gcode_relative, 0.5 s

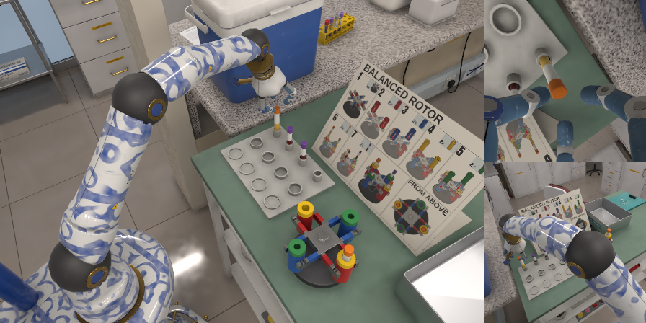R 714 -32 1028, 37 -2 -93, 93 -5 37, 37, tips 0 -26 146, 23 13 146, -23 13 146. Camera 8 -484 1741, 50 43 -76, 59 -81 -7

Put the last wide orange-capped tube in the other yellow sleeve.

G91 G1 X-0.9 Y0.4 Z-24.8 A0.1 B-0.6 C0.0 S25.5
M100 (thumb) 0.0 6.6 0.0
M100 (index) -6.1 -3.1 0.1
M100 (middle) 4.5 -3.1 0.1
